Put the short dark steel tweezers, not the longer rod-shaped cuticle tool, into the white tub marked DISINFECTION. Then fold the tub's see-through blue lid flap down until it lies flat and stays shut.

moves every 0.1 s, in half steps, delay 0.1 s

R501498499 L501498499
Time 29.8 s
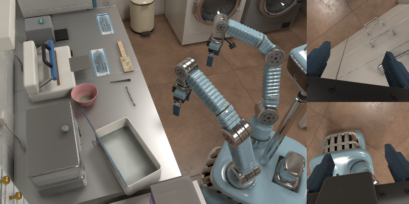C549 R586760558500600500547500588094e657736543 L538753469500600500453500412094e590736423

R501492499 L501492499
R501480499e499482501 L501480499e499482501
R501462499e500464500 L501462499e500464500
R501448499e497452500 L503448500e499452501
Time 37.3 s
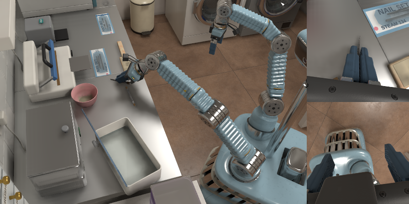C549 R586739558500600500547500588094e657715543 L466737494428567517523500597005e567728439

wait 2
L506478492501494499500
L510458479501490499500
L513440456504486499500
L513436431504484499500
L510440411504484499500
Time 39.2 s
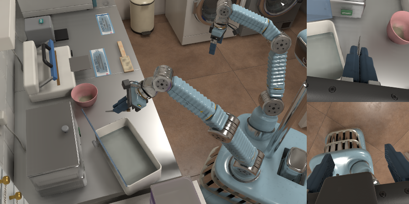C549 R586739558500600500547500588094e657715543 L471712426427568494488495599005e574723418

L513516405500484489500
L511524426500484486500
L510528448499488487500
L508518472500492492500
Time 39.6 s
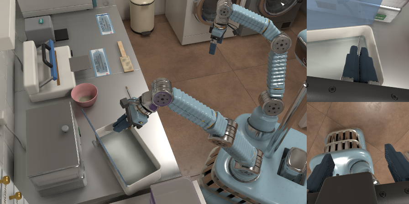C549 R586739558500600500547500588094e657715543 L473715407433573487477496597005e572724414

hold
hold
hold
hold
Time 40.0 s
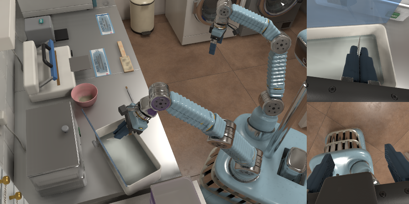C549 R586739558500600500547500588094e657715543 L473718403437576485473497596005e571725413

hold
L504494501
hold
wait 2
L508516494500496494500
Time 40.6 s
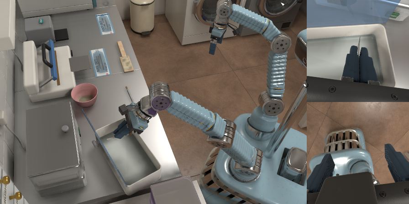C549 R586739558500600500547500588094e657715543 L474717403437576485473497596005e571725413

L513536487500492489500
L518552482500488486500
L521556482501486484500
L523548486503488486500
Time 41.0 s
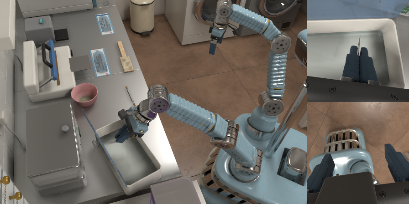C549 R586739558500600500547500588094e657715543 L476725401443580481467499595005e576723410

L520538492503492489500
L513520496
L507506499500498497518
hold
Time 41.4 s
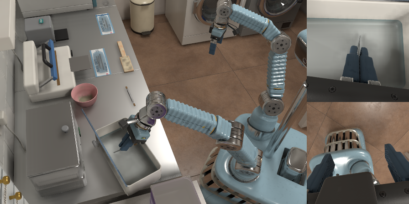C549 R586739558500600500547500588094e657715543 L478732399449584480463500593005e578722409

hold
hold
hold
hold
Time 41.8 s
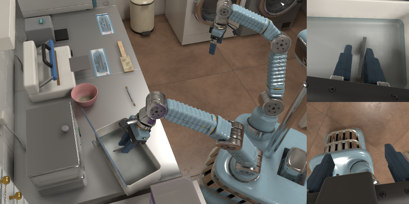C549 R586739558500600500547500588094e657715543 L478732399450584479462500593023e578722409

L506478486501498507500
L510460470504494516515
L516438450509490525500
L517428438511486531530
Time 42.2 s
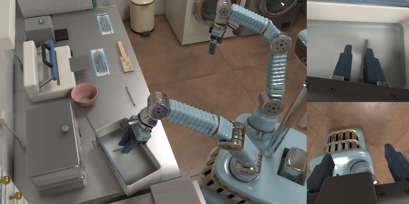C549 R586739558500600500547500588094e657715543 L479728396445581480460496592023e582720407

L520418429516486535500
L520418426517486537540
L520416426517488537539
L520418426517488537540
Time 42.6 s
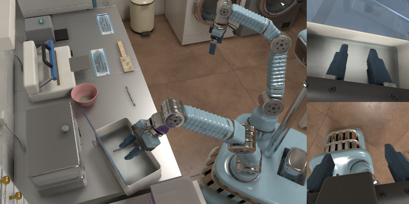C549 R586739558500600500547500588094e657715543 L482715384431570481455479587043e588719403

L517418426518488538500
L514422426520490537522
L508426429520492537500
L501432434520492537500
